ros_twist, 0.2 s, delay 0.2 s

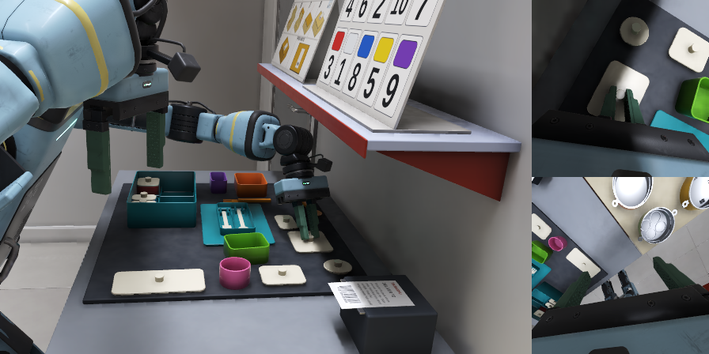R 311 -332 1140, -1 0 -100, -45 -90 1, 110. L 646 37 884, 14 -48 -87, -96 -27 0, 15. Base. Camera 375 -954 1330, 16 94 -30, 99 -15 5

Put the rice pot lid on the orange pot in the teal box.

right_twist: {linear: {x: 0.000, y: 0.000, z: 0.000}, angular: {x: 0.00, y: 0.00, z: 0.00}}
right_gripper: {position: 0.110}
left_twist: {linear: {x: -0.011, y: 0.046, z: 0.079}, angular: {x: 0.00, y: 0.00, z: 0.00}}
left_gripper: {position: 0.000}
cmd_vel: {linear: {x: 0.000, y: 0.000}, angular: {z: 0.00}}
